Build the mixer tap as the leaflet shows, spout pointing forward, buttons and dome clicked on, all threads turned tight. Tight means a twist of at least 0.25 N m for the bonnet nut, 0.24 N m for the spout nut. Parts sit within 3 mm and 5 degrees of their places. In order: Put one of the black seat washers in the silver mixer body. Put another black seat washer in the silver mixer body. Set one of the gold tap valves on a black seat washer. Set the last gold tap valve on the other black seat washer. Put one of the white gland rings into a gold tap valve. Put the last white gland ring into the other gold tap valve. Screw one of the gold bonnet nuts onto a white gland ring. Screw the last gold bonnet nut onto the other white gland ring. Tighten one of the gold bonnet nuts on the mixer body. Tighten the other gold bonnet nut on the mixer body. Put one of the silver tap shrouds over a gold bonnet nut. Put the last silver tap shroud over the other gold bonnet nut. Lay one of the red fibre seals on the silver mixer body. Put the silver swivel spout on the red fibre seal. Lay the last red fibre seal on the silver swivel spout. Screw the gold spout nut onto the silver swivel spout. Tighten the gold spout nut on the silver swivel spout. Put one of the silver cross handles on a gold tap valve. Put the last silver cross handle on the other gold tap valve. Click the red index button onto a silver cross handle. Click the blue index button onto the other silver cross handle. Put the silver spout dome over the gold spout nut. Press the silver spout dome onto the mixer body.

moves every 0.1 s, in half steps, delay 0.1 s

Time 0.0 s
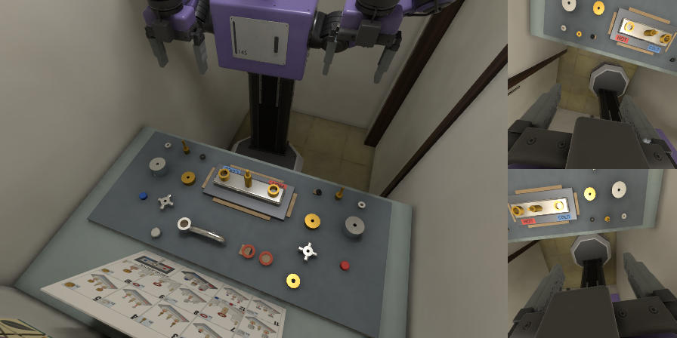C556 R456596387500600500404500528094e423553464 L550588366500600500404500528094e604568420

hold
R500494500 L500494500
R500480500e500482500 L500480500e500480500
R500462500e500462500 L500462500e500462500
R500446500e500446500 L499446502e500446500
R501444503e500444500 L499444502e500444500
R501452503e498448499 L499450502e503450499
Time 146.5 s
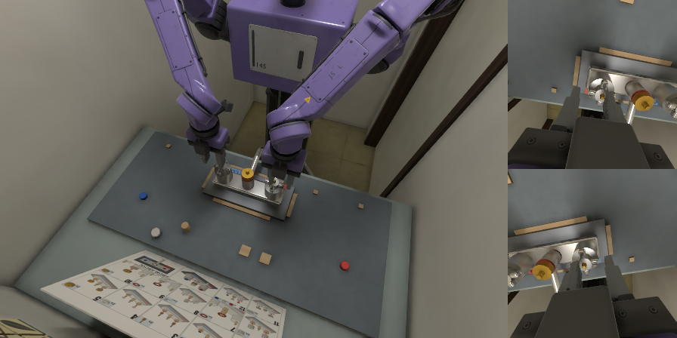C556 R465650354500600500407500536038e443548419 L518650334500600500407500536038e575546370

R377540477 L586540404
R375550480 L588548405500500500500
R375554480e438550488 L587552407
R375556480 L587556407
R378558479 L585560406
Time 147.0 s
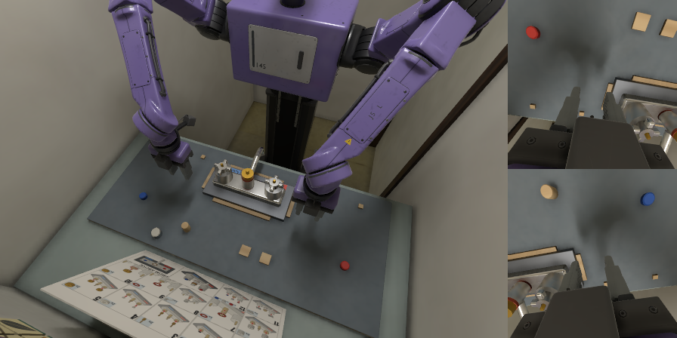C556 R440660349501600500407500536038e430557417 L536660314500600501407499536038e584554360

R380560480 L584562408e536562453
R384562480 L583562410
R394558482 L577558418
R409550484 L566550429
R427540488 L550540446
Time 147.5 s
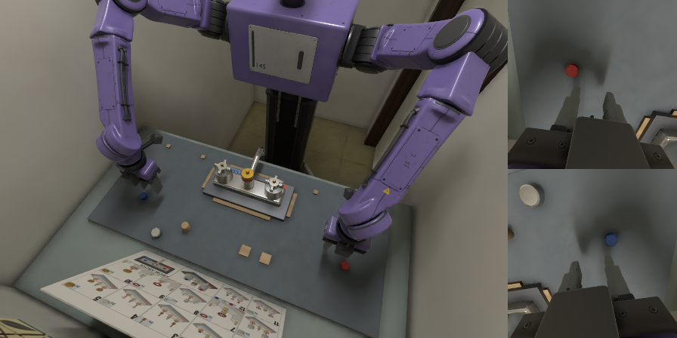C556 R416673345500600500407500536038e421570414 L553673296500600501407500536038e590567351

R449528493 L535528461
R469516495 L521516477
hold
hold
hold
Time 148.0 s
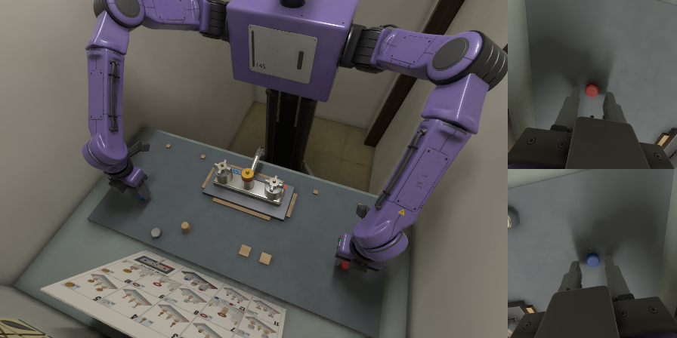C556 R409676344500600500407500536038e419575413 L558676291500600500407500536038e591571349

hold
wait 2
R499512502 L498512499
R499522502 L499522497
R499530502 L499530497
R500530500 L501530498
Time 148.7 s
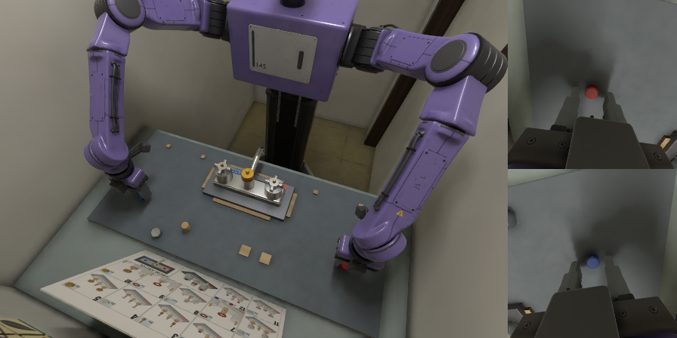C556 R409679344500600500407500536038e419576412 L558679290500600500406500535038e590573348

R500520500 L500520500
hold
hold
R502500501500500500475 L500500500500500500475
hold
